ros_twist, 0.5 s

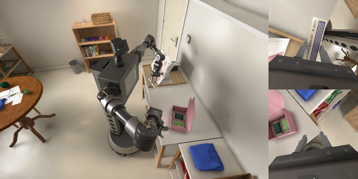R 467 -212 163, 43 9 -90, 0 -99 -10, 44. L 218 403 92, -11 -41 -91, -70 -62 36, 43. Base. Camera 476 -693 1127, -29 63 -72, 93 37 -5

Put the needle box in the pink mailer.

right_twist: {linear: {x: 0.000, y: 0.000, z: 0.000}, angular: {x: 0.00, y: 0.00, z: 0.00}}
right_gripper: {position: 0.044}
left_twist: {linear: {x: 0.185, y: -0.208, z: 0.025}, angular: {x: 0.00, y: -0.12, z: -0.36}}
left_gripper: {position: 0.031}
cmd_vel: {linear: {x: 0.000, y: 0.000}, angular: {z: 0.000}}
